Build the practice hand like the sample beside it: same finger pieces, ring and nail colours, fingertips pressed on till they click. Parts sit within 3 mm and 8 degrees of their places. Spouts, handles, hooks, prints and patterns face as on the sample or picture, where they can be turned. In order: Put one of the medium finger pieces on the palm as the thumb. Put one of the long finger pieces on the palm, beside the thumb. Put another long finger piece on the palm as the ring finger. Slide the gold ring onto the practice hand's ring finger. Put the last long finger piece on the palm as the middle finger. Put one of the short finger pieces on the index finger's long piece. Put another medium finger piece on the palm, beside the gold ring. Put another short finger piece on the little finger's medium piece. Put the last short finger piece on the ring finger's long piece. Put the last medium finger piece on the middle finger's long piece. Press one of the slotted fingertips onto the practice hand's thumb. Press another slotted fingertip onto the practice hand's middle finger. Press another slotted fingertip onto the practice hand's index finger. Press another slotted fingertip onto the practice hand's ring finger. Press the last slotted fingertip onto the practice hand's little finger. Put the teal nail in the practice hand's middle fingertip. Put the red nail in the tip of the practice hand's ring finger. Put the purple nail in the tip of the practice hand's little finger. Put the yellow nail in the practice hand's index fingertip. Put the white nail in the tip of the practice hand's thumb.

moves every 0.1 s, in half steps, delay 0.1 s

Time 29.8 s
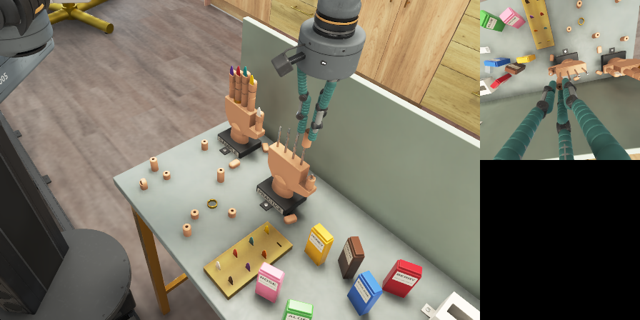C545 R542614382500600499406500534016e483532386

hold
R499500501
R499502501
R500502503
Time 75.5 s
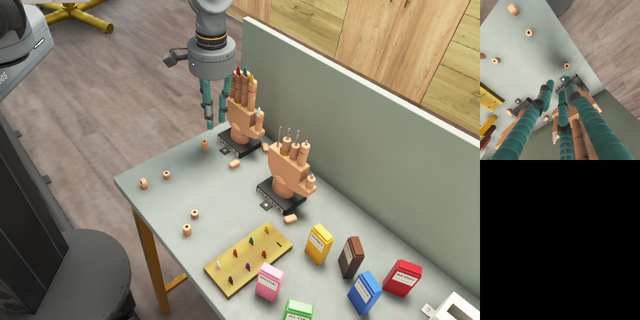C545 R492644424501600499431501572027e465518409

R478534520501506501500
R484536515501504501500
R487536509
R494532505500502500500
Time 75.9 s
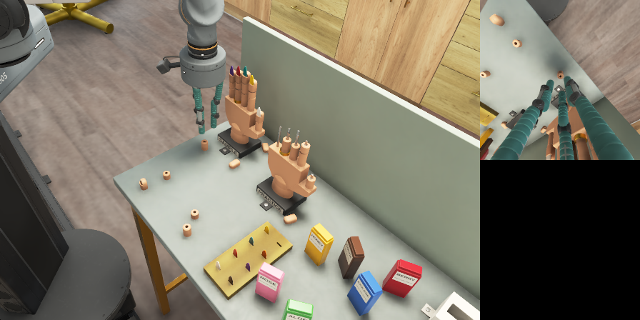C545 R487652429500600500435500576027e466523415

R499524501
R500512500
R501504499
hold
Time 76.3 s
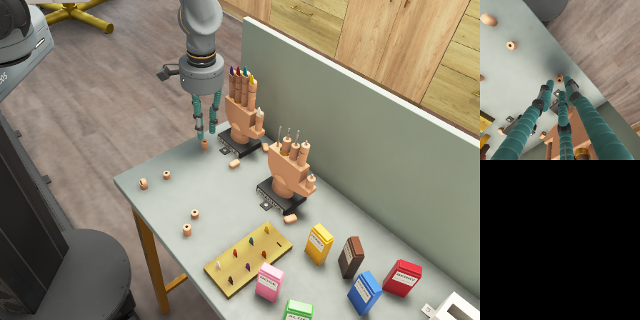C545 R487656429500600500435500576027e468527417

hold
hold
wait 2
R500510500
R499522499
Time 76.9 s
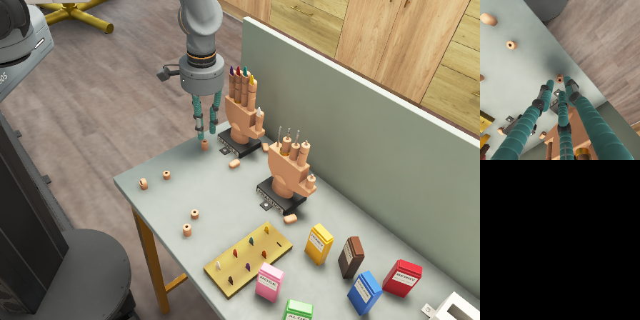C545 R487656429500600500435500576027e468528417

R500530500
R500532500
R500528500
R500520500
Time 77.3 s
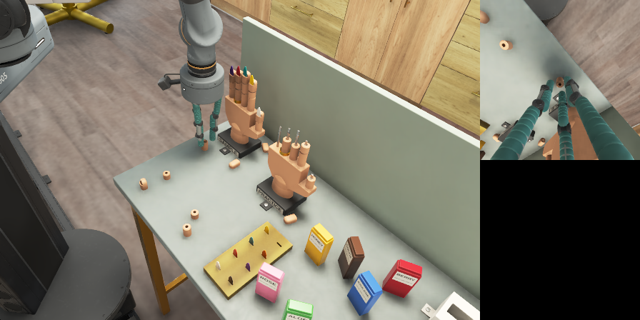C545 R487663429500600500435500576027e470533418

R500510500
hold
hold
R500500500500500500485
hold
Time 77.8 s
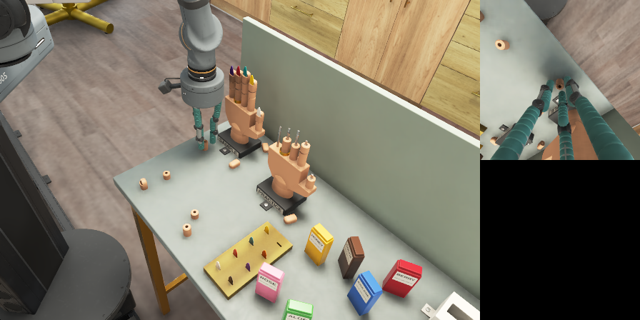C545 R487664429500600500435500576027e471535419

hold
hold
hold
hold
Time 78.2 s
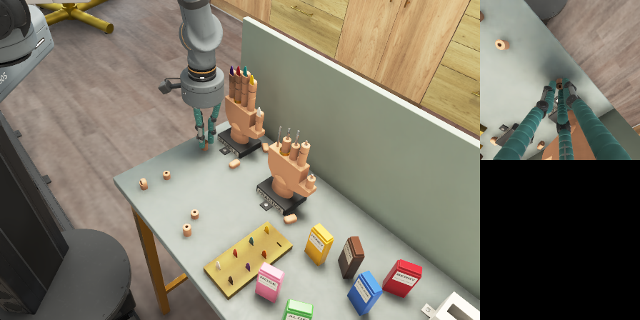C545 R487665429500600500435500576017e471535419

R499500499500500500494
hold
hold
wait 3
R500480500
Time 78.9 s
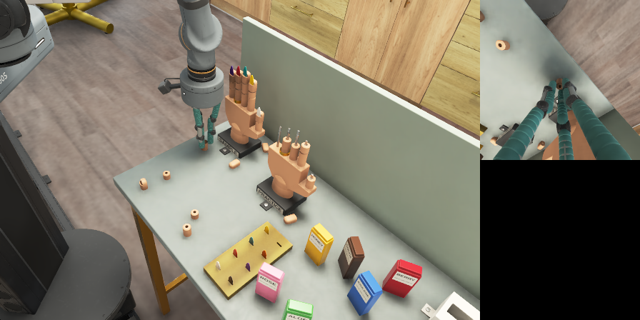C545 R487665429500600500435500576016e471535419

R504458499
R520434487
R538420470
R551418458
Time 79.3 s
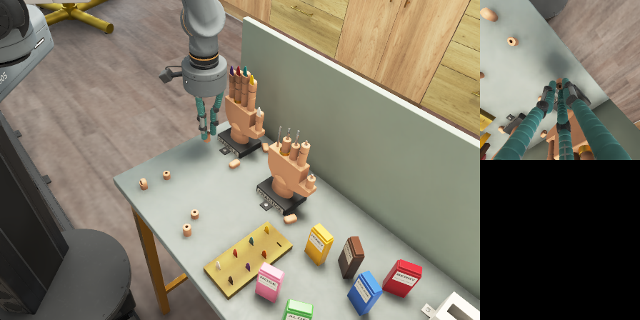C545 R490654427501600500435500576016e469528416

R561422454
R567426452
R570428449
R572430448
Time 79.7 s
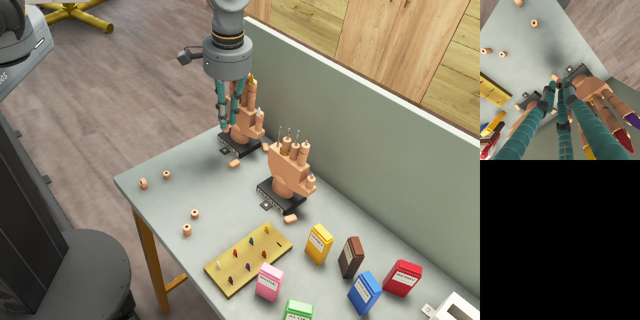C545 R503637416500600500435500576016e468518404

R569432448
R570432449
R569434450
R561442454
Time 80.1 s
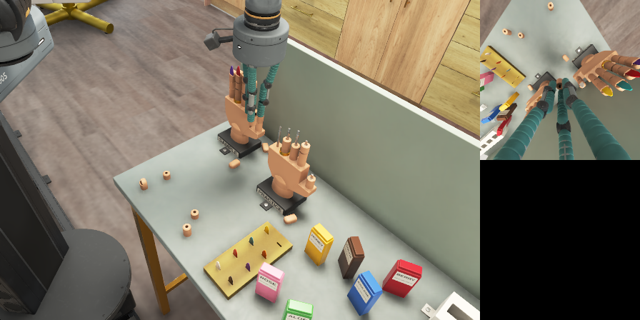C545 R518621405500600500435500576016e469515396

R553456463
R541470471
R532482479
R520498487
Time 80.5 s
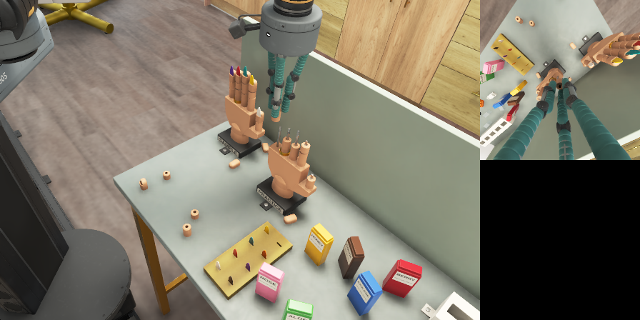C545 R528612397500600499435500576016e473517392

R509512495
hold
R500504500
hold
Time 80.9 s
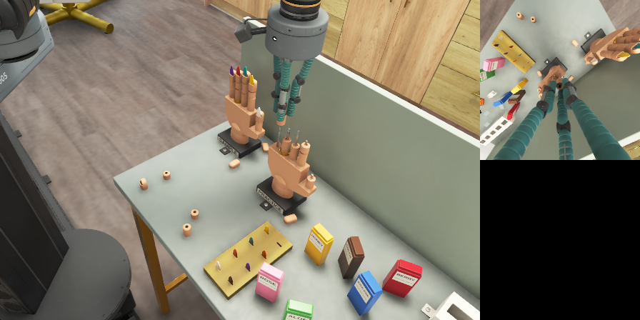C545 R530614396500600499435501576016e475519391

hold
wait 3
R500502500
R500506500
R500510500
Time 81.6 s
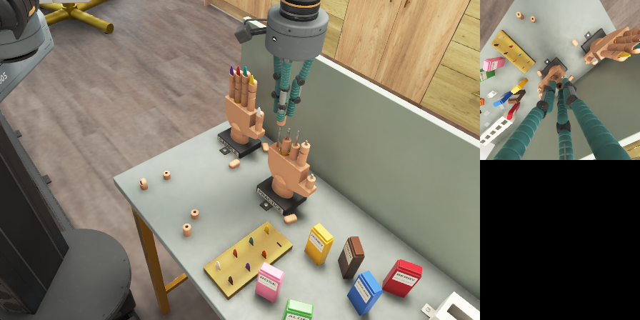C545 R530614396500600499435501576016e475519391

R500510500
R500510500
R500510500
R500510500
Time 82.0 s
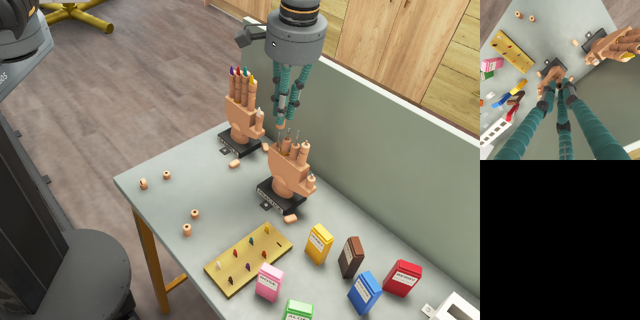C545 R530616396500600499435501576016e475520391

R500510500
R500510500
R500510500
R500508500
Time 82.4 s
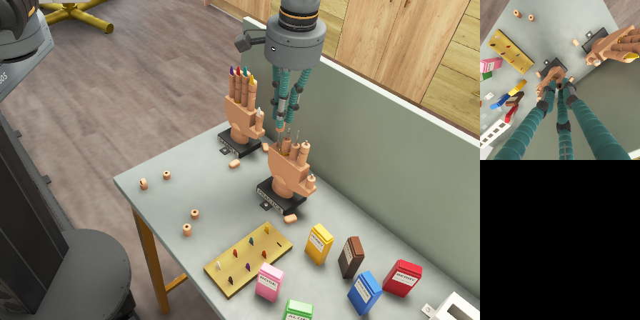C545 R530618396500600499435501576016e476521391

hold
hold
hold
R500512500
R500526500
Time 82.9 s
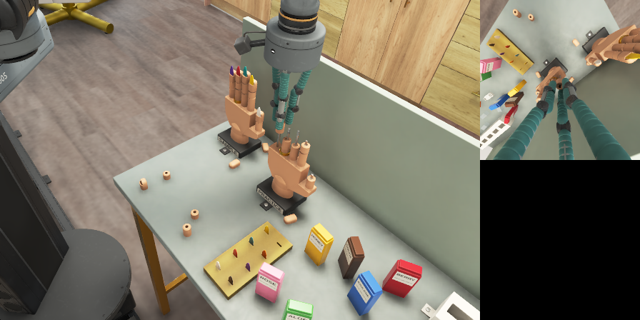C545 R530619396500600499435501576016e476522391

R500538500
R500542500
R500534500
R500524500500500500510
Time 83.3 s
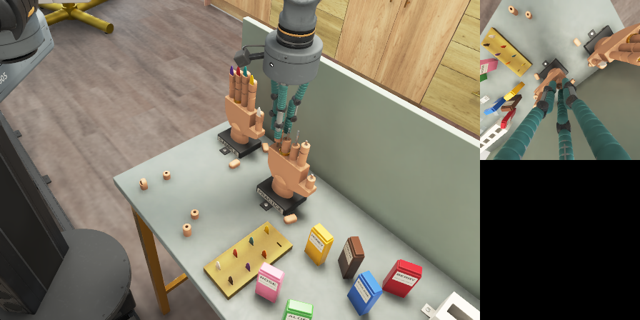C545 R530627396500600499435501576016e478525391

R500512500500500500505
hold
hold
hold
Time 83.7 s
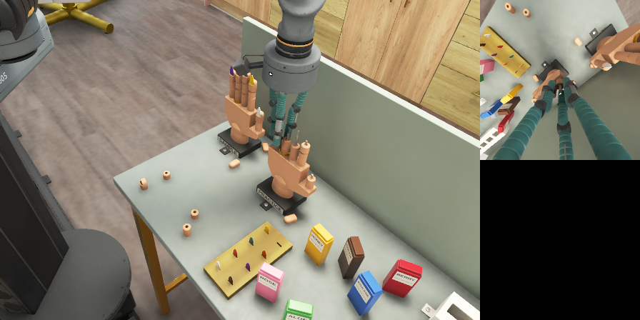C545 R530630396500600499435500576021e479527391

hold
R500480500
R500460500
R500442500
R494436500500498500500
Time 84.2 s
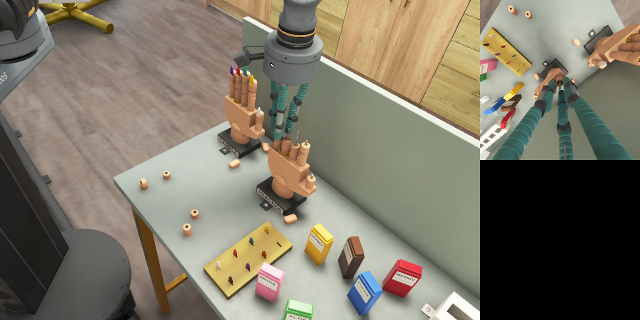C545 R530624396500600499435500576021e478525391

R472452502500494500500
R443478503500488500506
R419508507500484500500e451458488
R406532507499480501500
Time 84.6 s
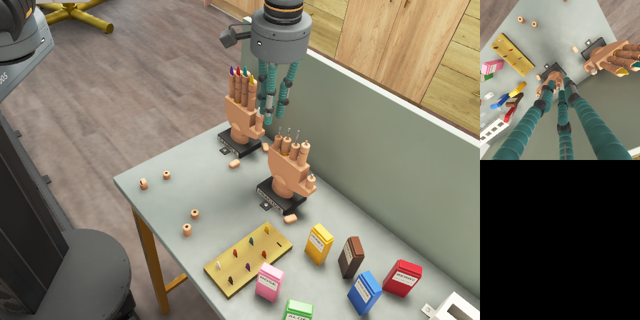C545 R522616397501600499430501572026e471515390

R403550507500478503500
R405558509501478501500
R409562508501478501500
R408564506501478501500
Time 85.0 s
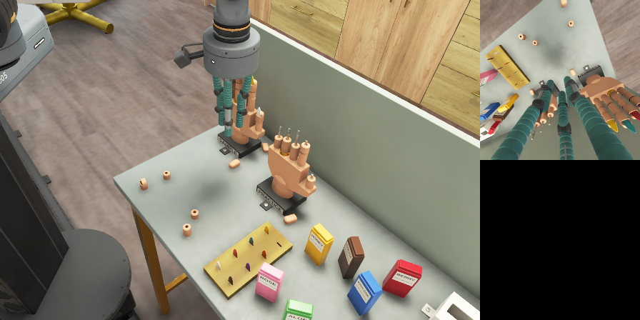C545 R501627399501600499420501559027e462510389

R408564506500478503500
R411564506499480501500
R415564508500480500500
R422558507501480501500
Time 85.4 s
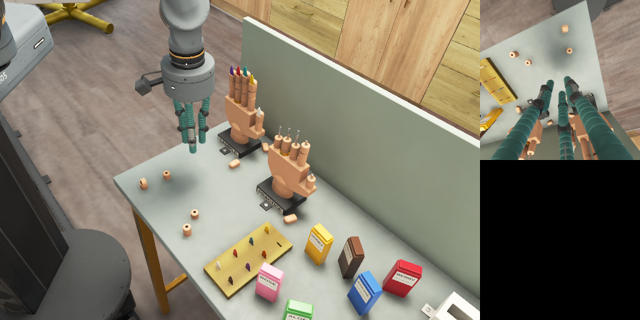C545 R481641400501600499411501546027e460512393

R436548504501484501500
R452540504501490501500
R464536503500492500500
R473534503500492500500
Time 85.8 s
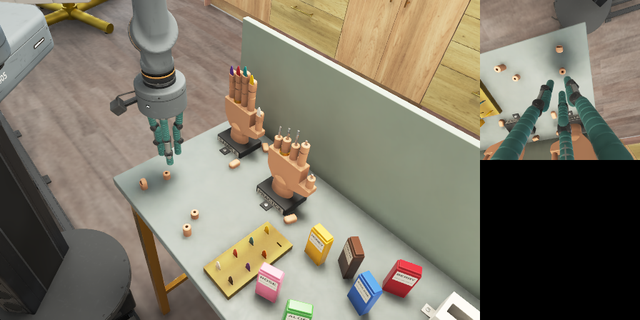C545 R468652402500600500407500536027e461519398

R484530504
R496526501
R501514499
hold
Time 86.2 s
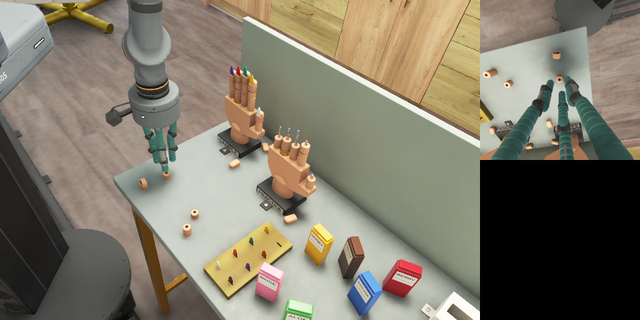C545 R465658402500600500406500533027e463525401

hold
hold
hold
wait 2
R500512500
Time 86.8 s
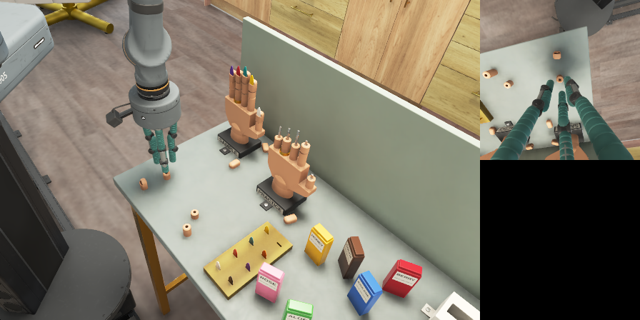C545 R465658402500600500406500533027e463525401

R500524500
R500530500
R500532500
R499528499
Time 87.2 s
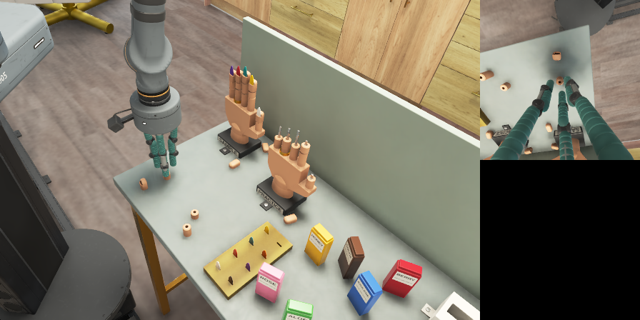C545 R465662402500600500406500533027e465529402

R500520500500500500500
R500510500
hold
hold
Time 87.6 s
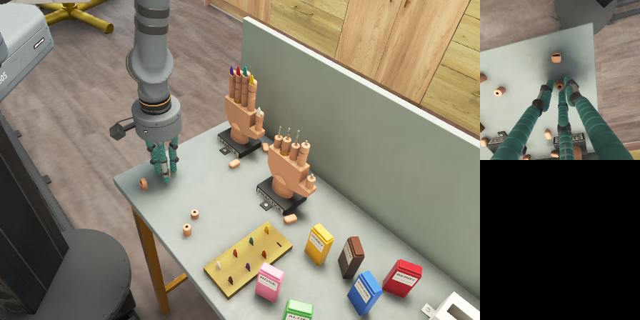C545 R465667402500600500406500533027e466534403

R500500500500500500485
R500500500
hold
hold
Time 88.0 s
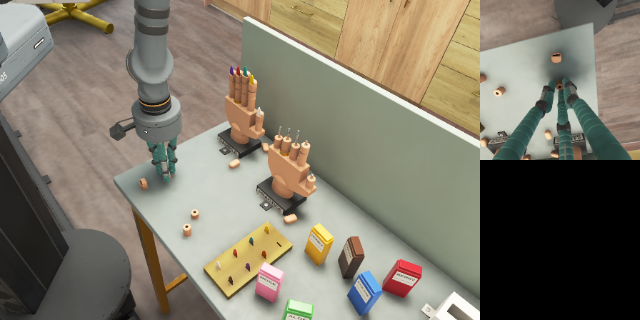C545 R465667402500600500406500533017e467534403

hold
hold
R500500500500500500494
hold
hold
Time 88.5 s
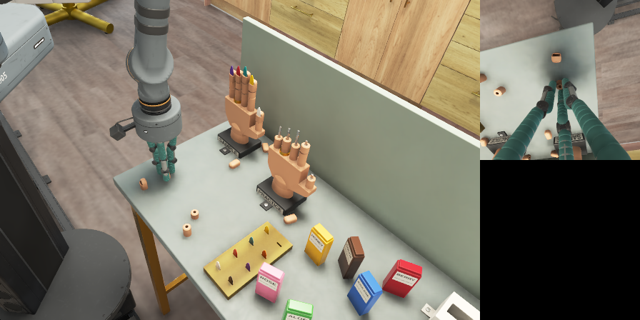C545 R465667402500600500406500533016e467534403

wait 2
R500484500
R506468500
R523454498e483456478
R545444496
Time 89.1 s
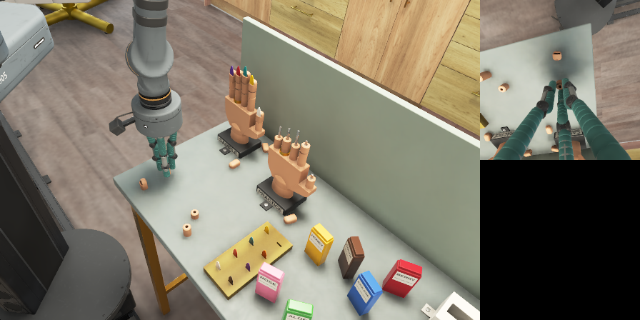C545 R466662402500600500406500533016e465531402

R565436494
R581434493e511450474
R587434494e511458476
R589434494e501468477
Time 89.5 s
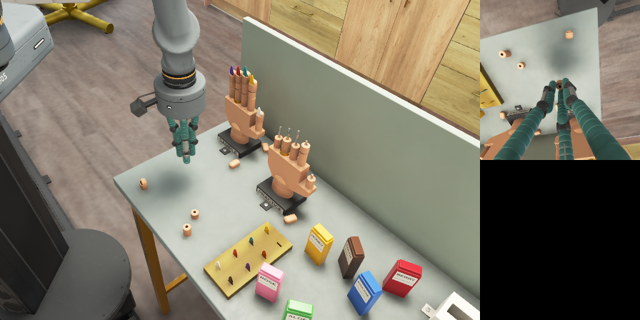C545 R481648400500600500406499533016e464519395

R591434492
R588436492
R589436494
R589436494
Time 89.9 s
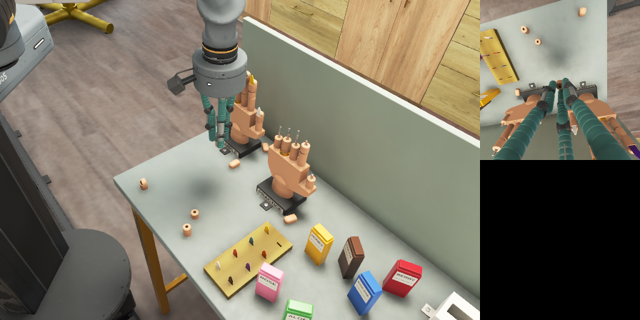C545 R500634398500600500406500534016e465514390

R589436494
R588438495
R578448496
R565460497
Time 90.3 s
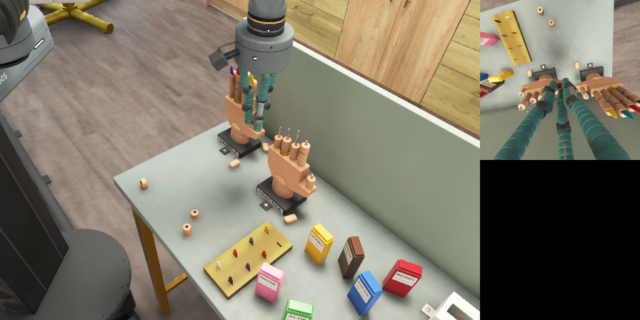C545 R519620397499600500406500534016e469514390

R552472498
R541484497
R523502498
R510512499
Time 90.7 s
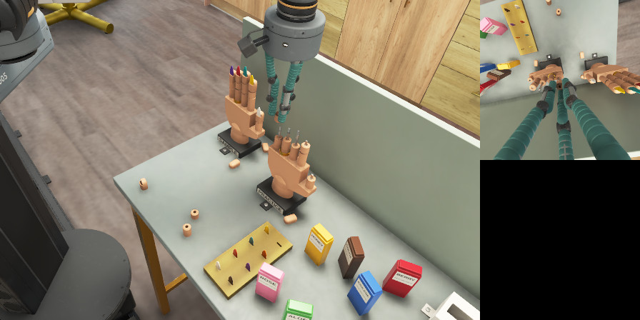C545 R529614396500600499406500534016e474519391

R503510500
hold
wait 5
R501502501
R501506501
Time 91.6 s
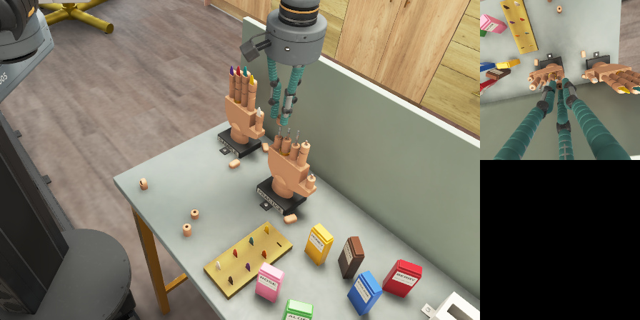C545 R530616396500600499406500534016e475520391

R501510501
R500512500
R500512500
R500510500
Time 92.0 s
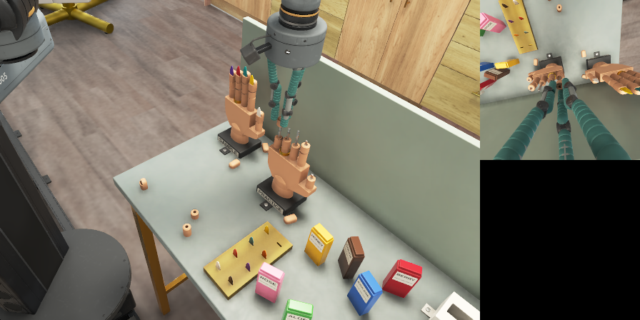C545 R530618396500600499406500534016e476521391

R500510500
R500510500
R500510500
R500510500
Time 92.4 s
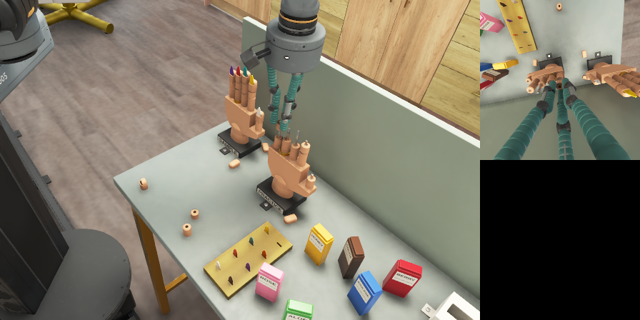C545 R530620396500600499406500534016e477522391

R500512500
R500512500
R500510500
R500510500
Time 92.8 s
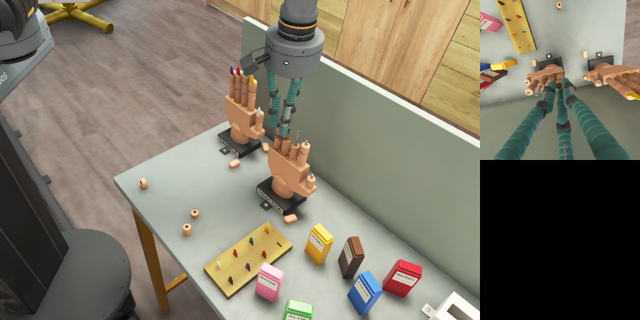C545 R530623396500600499406500534016e477524391

R500510500
R500508500
R500506500500500500510
R500504500500500500505
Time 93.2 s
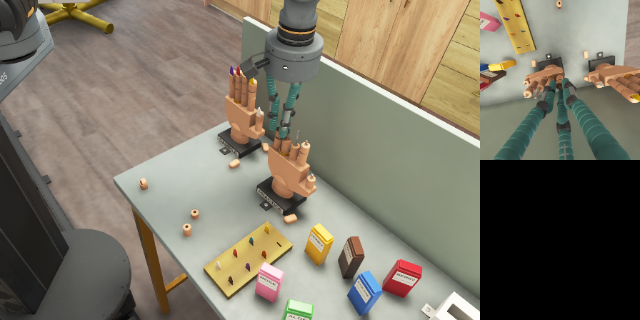C545 R530625396500600499406500534016e478525391

hold
hold
hold
hold
R500482500
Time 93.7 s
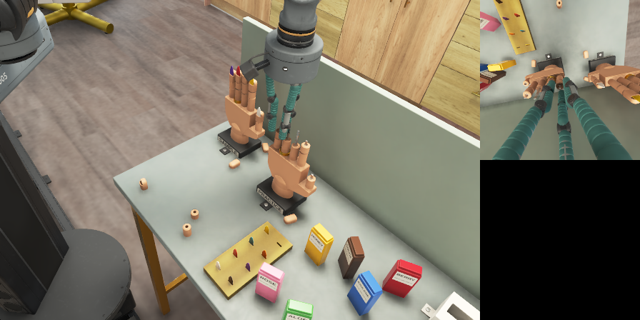C545 R530625396500600499406500534021e478525391

R499464499
R493454495
R482458492500500500506
R458478478
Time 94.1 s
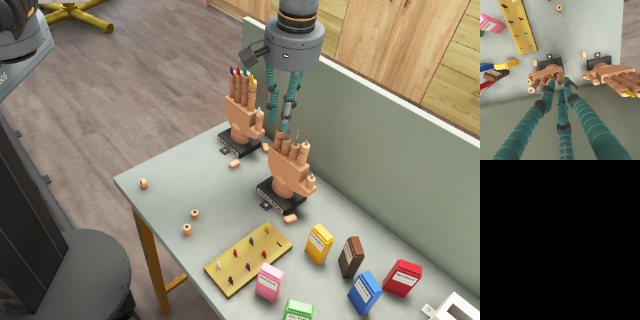C545 R529618395500600499406501534021e476521391

R436502466
R425530457
R424554459
R427568462
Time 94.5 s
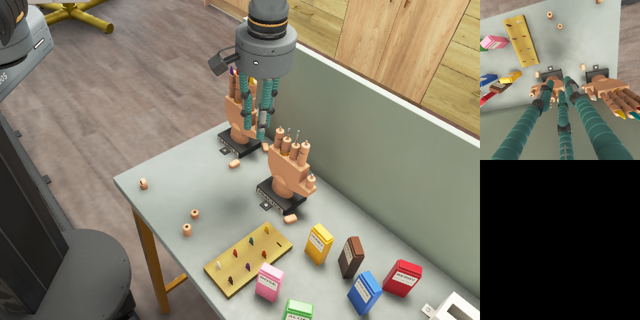C545 R515620388501600499406501534027e468513385

R429572462
R431572463
R432574465
R438570468
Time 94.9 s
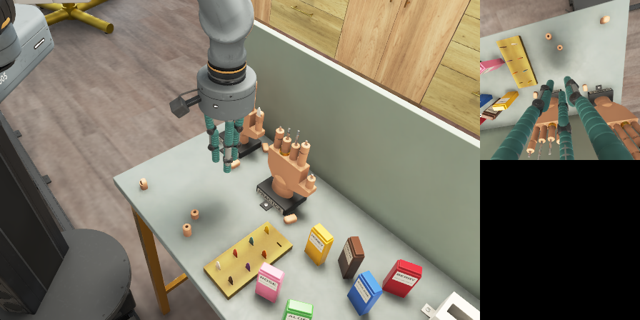C545 R500636380500600500406500533027e466514379

R445564469
R456554476
R467544482
R474538486
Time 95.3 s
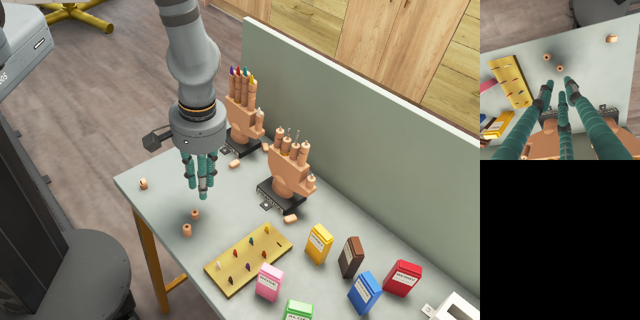C545 R489650374500600500406500533027e468520374

R481534491
R489530494e502526493
R496526498e503524497
R500514500
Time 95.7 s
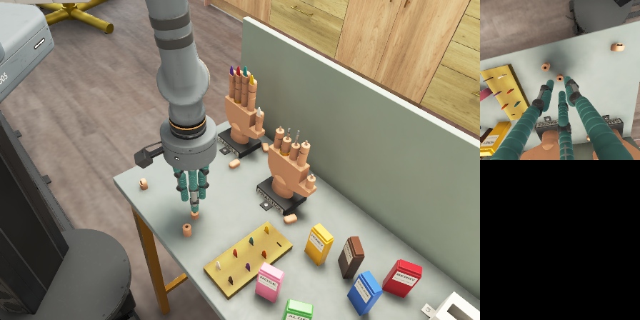C545 R485657373500600500406500533027e469526372

hold
hold
hold
hold
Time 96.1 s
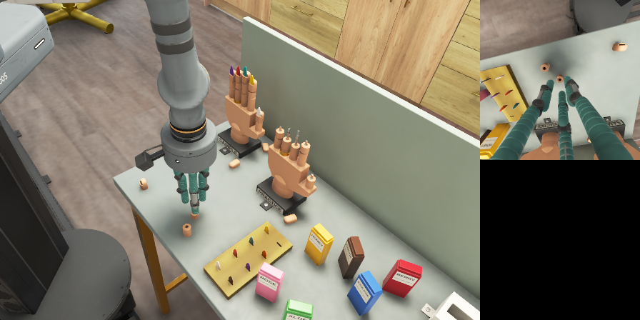C545 R485658373500600500406500533027e470527372

hold
hold
R499512499
R499524499
R500530500
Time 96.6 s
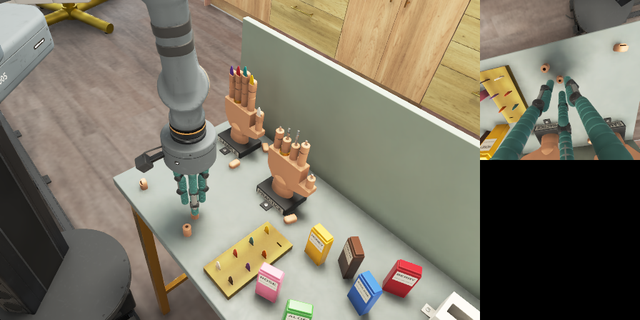C545 R485660373500600500406500533027e470528372

R500532500
R500528500
R500520500
R500510500
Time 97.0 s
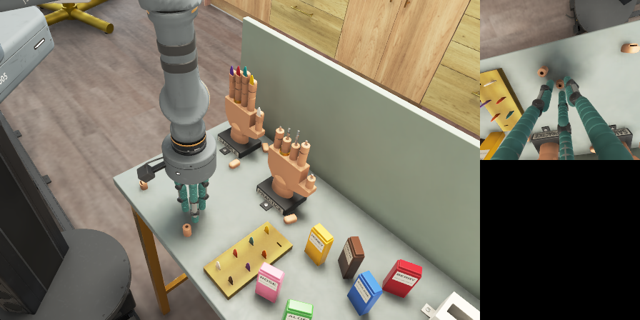C545 R485666373500600500406500533027e473534372

hold
R500500500
R500500500500500500485
hold
hold
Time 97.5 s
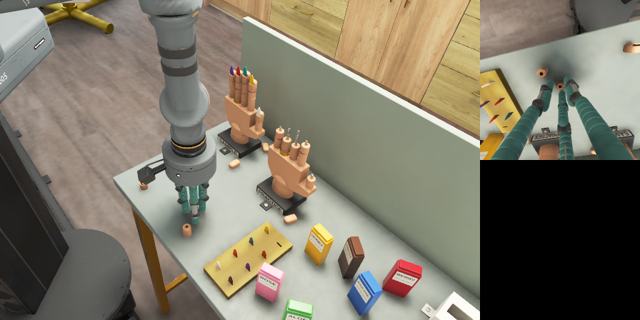C545 R485667373500600500406500533026e473535372

hold
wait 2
R500500500500500500494
hold
hold
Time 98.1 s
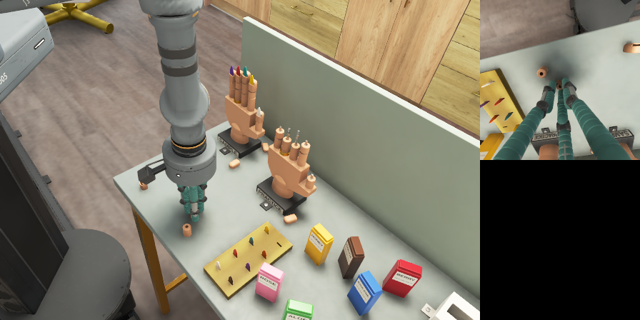C545 R485667373500600500406500533017e473535372

hold
hold
R500484500
R501464501
R508436503
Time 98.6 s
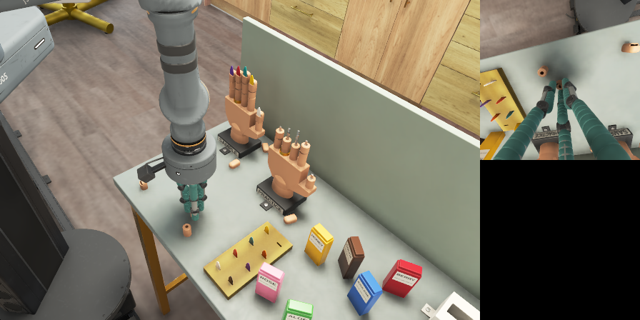C545 R485665373500600500406500533016e473534372

R518418508
R535412514
R547416519
R563422524
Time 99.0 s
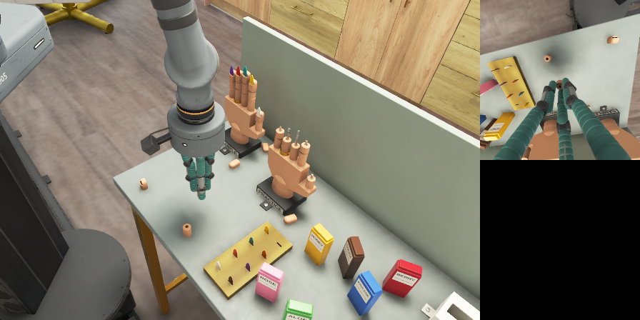C545 R490647375500600500406500533016e467521373

R570430526
R574436530
R577438530
R578438532
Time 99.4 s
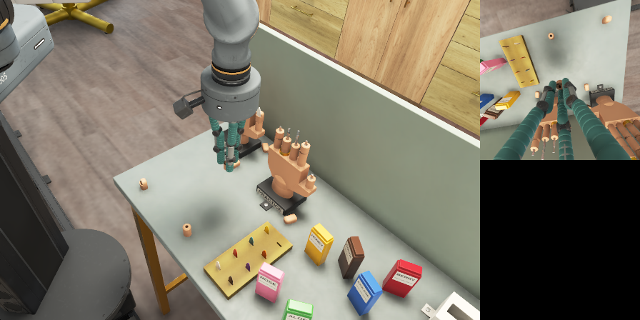C545 R505632380500600500406500533016e466514378

R577440530
R577442530
R575446529
R564456525
